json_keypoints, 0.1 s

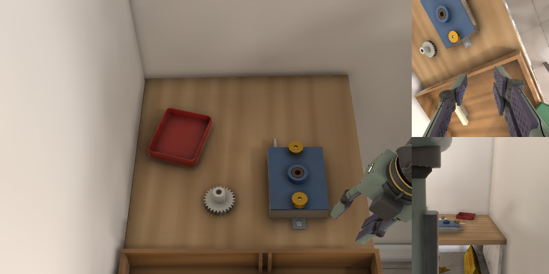R 528 10 154, 34 -13 -93, -82 45 -36, 40. Camera 691 514 992, 7 -62 -78, -100 -3 -6
{"arm": {"points": [487.4, 26.2, 265.9, 552.8, -3.2, 165.1, 503.8, 23.8, 143.3]}}

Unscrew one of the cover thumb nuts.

{"arm": {"points": [519.0, -5.4, 259.3, 567.0, -42.2, 151.4, 534.3, 6.0, 137.0]}}
